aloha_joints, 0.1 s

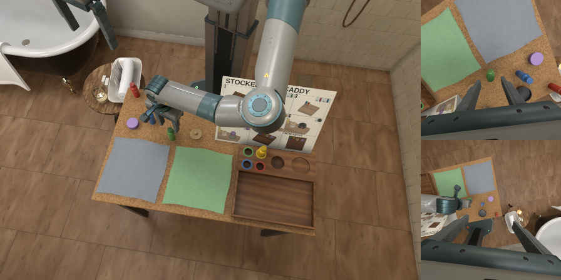R joints 110 38 -87 116 -69 96 -100, 499 -155 1301, 0 0 -100, 0 -100 0, 128. L joints 77 21 -106 107 71 -74 91, 503 40 919, 0 0 -100, 0 -100 0, 59. Torso joints 871. Base. Camera 824 390 1858, -34 -17 -92, -49 87 2
[1.336, 0.361, -1.854, 1.861, 1.237, -1.292, 1.583, 0.46, 1.927, 0.662, -1.523, 2.029, -1.201, 1.682, -1.746, 1.00, 0.871, 0.000, 0.000, 0.000]

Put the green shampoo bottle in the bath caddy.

[1.298, 0.356, -1.869, 1.812, 1.207, -1.263, 1.556, 0.46, 1.927, 0.662, -1.523, 2.028, -1.201, 1.682, -1.747, 1.00, 0.871, 0.000, 0.000, 0.000]
